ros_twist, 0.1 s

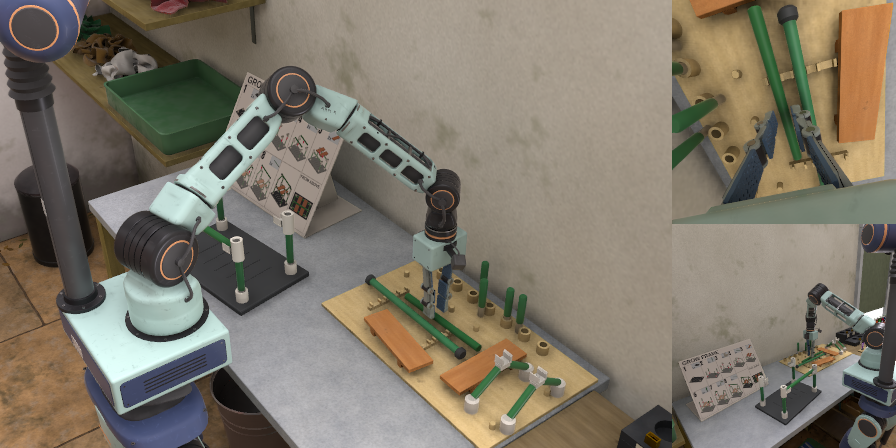R 566 -130 904, 0 -1 -100, -100 0 0, 24. Base. Camera -367 -1116 2012, 47 68 -56, 82 -57 -1

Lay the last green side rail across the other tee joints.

twist: {linear: {x: 0.001, y: -0.005, z: -0.035}, angular: {x: 0.00, y: 0.00, z: 0.00}}
gripper: {position: 0.024}
cmd_vel: {linear: {x: 0.000, y: 0.000}, angular: {z: 0.00}}
